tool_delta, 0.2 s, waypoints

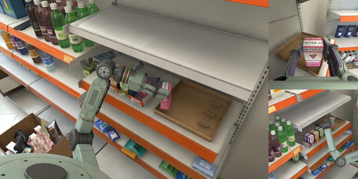R 102 525 588, 94 28 -21, -21 0 -98, 51. Base. Camera 1417, -2 67 75, 100 4 0

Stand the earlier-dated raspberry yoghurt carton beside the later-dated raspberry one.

R499504484518500495498 B500500500
